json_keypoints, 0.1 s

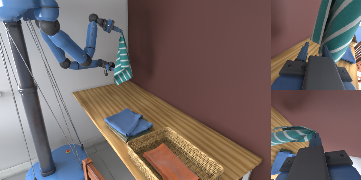R 606 -86 655, 88 -22 -42, 36 -27 89, 2. L 632 19 300, 53 -83 -18, -84 -54 0, 49. Base. Camera -49 -1488 805, 45 80 -39, 87 -49 0
{"right": {"points": [500.3, -58.7, 705.5, 601.6, -82.7, 644.9, 609.5, -88.5, 664.3]}, "left": {"points": [568.0, 119.0, 321.5, 602.6, 0.9, 300.5, 660.7, 38.1, 300.3]}, "base": [0.0, 0.0, 0.000]}

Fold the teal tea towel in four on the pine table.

{"right": {"points": [500.0, -58.6, 705.5, 601.7, -82.8, 645.9, 608.9, -88.2, 663.7]}, "left": {"points": [573.9, 107.9, 318.7, 608.5, -10.2, 297.6, 666.6, 27.0, 297.4]}}
